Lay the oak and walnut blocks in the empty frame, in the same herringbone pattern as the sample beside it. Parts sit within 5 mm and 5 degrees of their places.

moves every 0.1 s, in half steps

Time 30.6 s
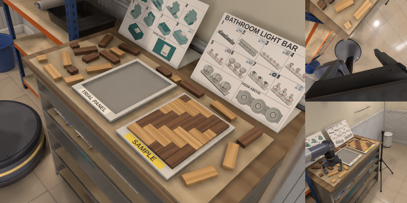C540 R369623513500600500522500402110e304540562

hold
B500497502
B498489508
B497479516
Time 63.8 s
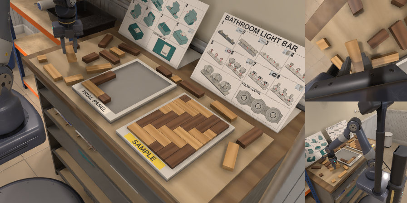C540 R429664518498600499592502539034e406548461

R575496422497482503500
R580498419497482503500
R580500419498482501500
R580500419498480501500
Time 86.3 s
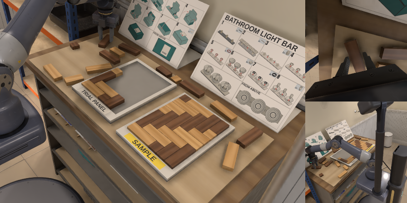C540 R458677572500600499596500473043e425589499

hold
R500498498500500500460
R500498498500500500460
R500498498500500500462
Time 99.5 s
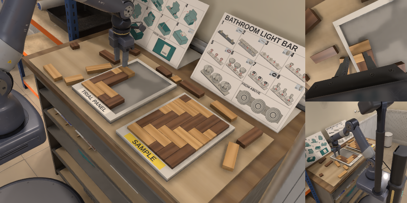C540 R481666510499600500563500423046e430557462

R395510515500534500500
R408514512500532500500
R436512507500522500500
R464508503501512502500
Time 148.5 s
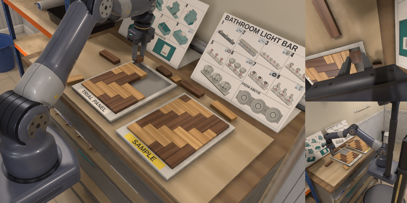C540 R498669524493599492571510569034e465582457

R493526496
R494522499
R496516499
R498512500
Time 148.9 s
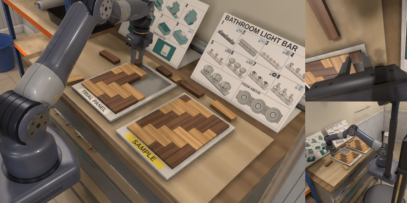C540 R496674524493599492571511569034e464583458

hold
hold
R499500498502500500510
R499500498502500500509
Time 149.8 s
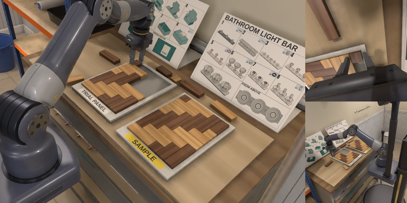C540 R496673524492599493571511569043e464583458

R491460504
R475466508500498498500
R441478522503496495500
R409492535508496494500
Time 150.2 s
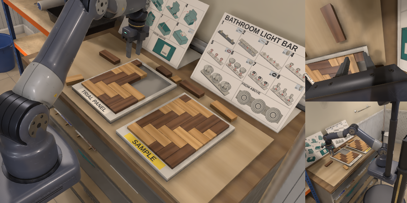C540 R490667527494600494571508570043e460580457

R392506543508496494500
R393512541508496494500
R416512532505496495500
R448508518505498497500
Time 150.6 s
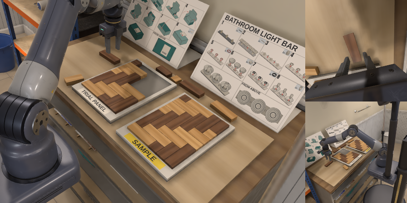C540 R468669536499600499569501573043e448578460

R478504507
hold
R500498498
hold
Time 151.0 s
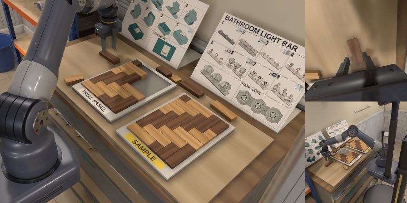C540 R465670538500600500569500573043e447578461

R500502498
R502520499
R502540499
R502534499
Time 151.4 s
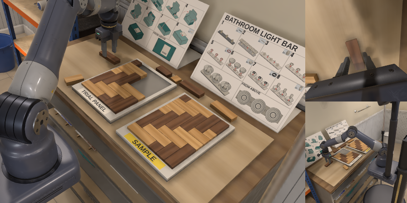C540 R466675538500600500568500573043e447580462

R500518498
R500504498
hold
R500498498500500500460
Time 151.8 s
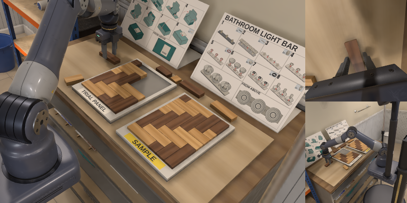C540 R466677538500600500568500573043e448581463

R500498498500500500460
R499498498500500500460
hold
hold
hold
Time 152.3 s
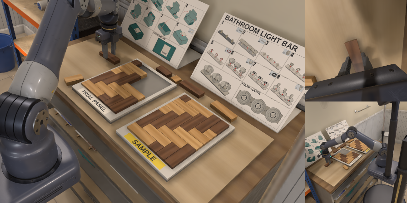C540 R466677538500600500569500573034e447581463

R501482496
R501464496
R504452493500504500500
R509450488498512500500
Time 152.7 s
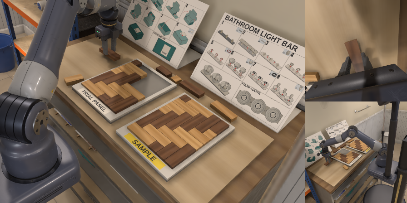C540 R466672538500600500569500573034e447579461

R521454474498526501500
R533466459498540501500
R544482447499550504500
R548494442499558504500
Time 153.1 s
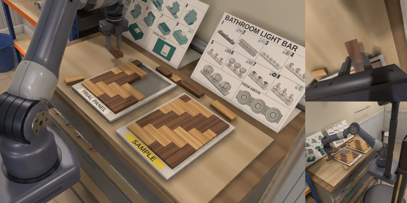C540 R473664530498600499586502551034e450572455

R551498439497562503500
R551498439497562503500
R551498437499562504500
R551498437501560504500
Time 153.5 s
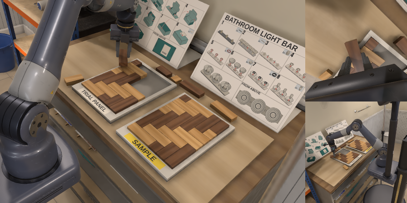C540 R484664517495600499600505506034e455567448

R551498437501562504500
R551498439500562506500
R551498439501562504500
R551500439501560504500
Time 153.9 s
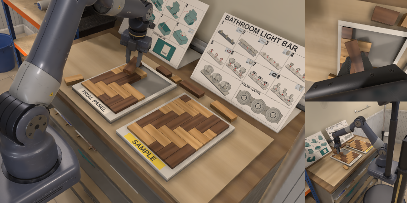C540 R495664504491600503592509461034e461562439

R545506443501556502500
R541512451501548502500
R528512464501534502500
R518510476502522500500
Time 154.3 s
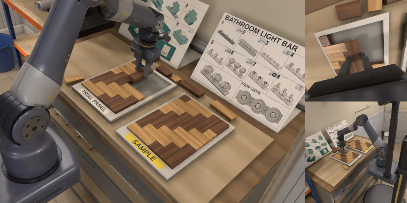C540 R503666494491599507572512432034e464560434

R507504487500510500500
hold
R500498498500500500500
hold
R499500498
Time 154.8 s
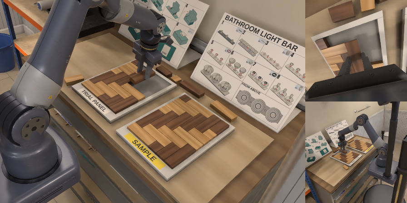C540 R505667493491599508569512428034e465560433

R496510499
R494520500502500499500
R494524500
R494522499
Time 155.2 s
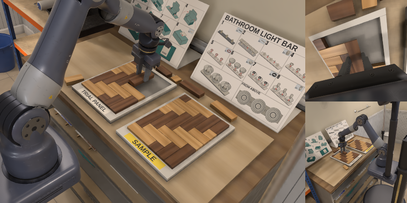C540 R504671493492599509569512428034e465561434

R494518499
R497512497
R499506498
hold
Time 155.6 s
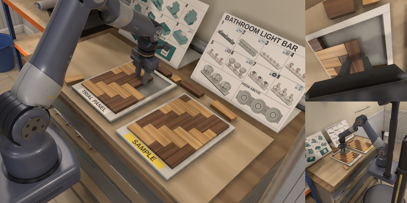C540 R503674493492599509569512428034e466562435

hold
R499500498500500500510
R499500498500500500509
hold
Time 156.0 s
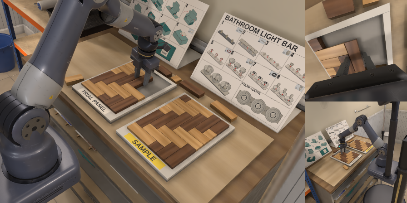C540 R503674493492599509569512428043e466562435

hold
R498496500
R499484498
R499470498
R492462498
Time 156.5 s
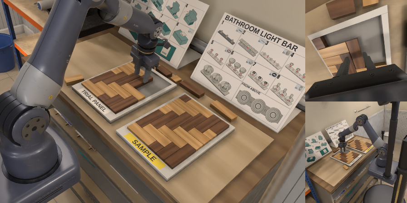C540 R503670493492599509569512428043e465561434

R478464498498502500500
R451476498497506497500
R423492495497508497500
R396498494497510497500
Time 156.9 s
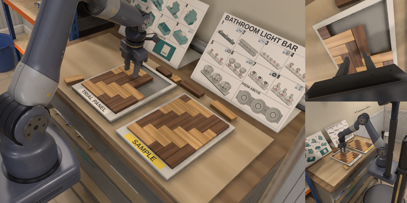C540 R490666493494600507566509425043e458556432

R382498493495512497500
R376498493495512497500
R378500494495512497500
R375500495495514497500
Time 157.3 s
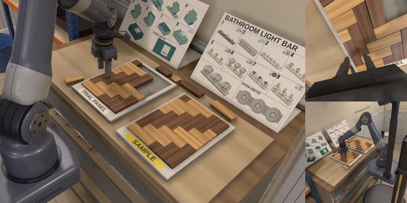C540 R463666492498600503558504419043e445551429

R377500496495514497500
R390506495496512499500
R404512494496510499500
R431514495496508501500
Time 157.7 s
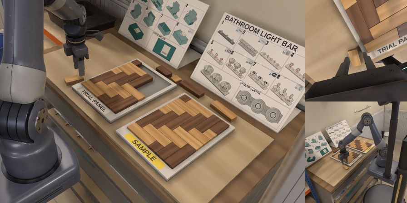C540 R441668491500600500551499414043e434550429

R455510497498504501500
R480504497
hold
hold
hold
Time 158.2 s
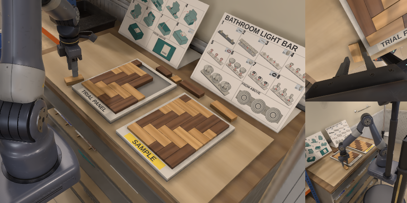C540 R437669491500600499551499414043e432550430

hold
R502524500500502500500
R504546501
R502540499
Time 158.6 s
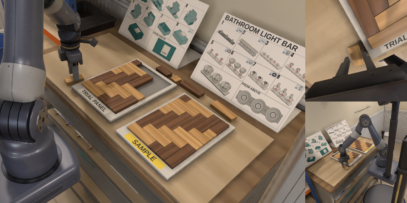C540 R437675491500600498550499413043e432552434

R500518498
hold
R500500498
R502498499502500500460
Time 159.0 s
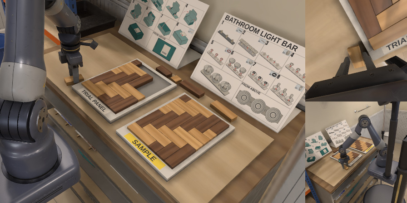C540 R437676491500600499550499413041e433553436

R503498497502500500460
R501498496500500500463
hold
hold
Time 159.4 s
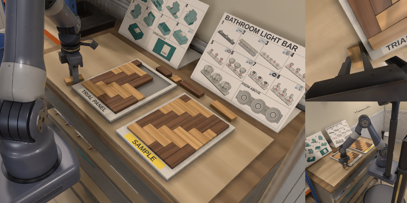C540 R437676491500600499550499413034e433553436

hold
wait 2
R500484498
R502466499
R509452498500504500500
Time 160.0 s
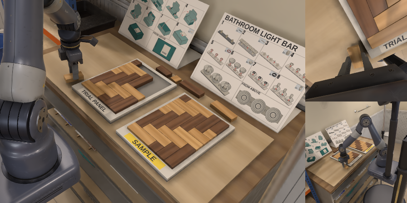C540 R437672491500600499550499413034e433552433

R520450495500512500500
R544458488498524500500
R570470485497536497500
R594484480497550497500
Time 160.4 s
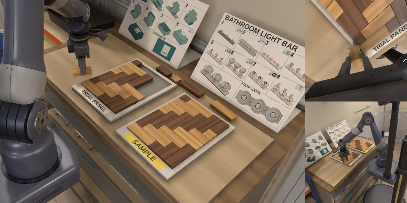C540 R449664489500600498530498405034e435549427

R602496478496556499500
R607500476496558499500
R611500476494560499500
R611498476494560499500
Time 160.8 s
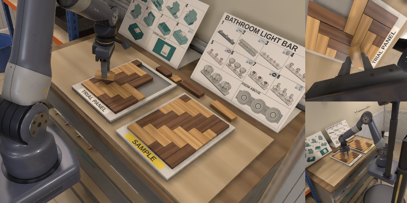C540 R472664484498600494486494401034e445550427

R609500478496558499500
R609500476496558499500
R607502477496558501500
R598506479496554501500
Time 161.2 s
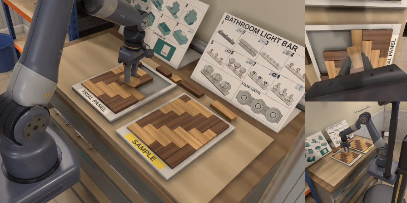C540 R495664480495600492445490417034e456554428

R585512482496546501500
R559514486498532501500
R537510491500520500500
R516504496500510500500
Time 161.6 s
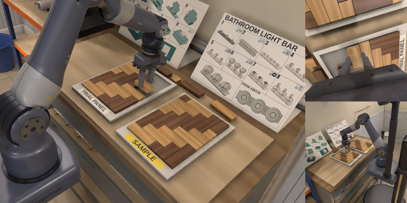C540 R507667477492599492428489431034e465558430

hold
hold
R499498498
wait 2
R497510497
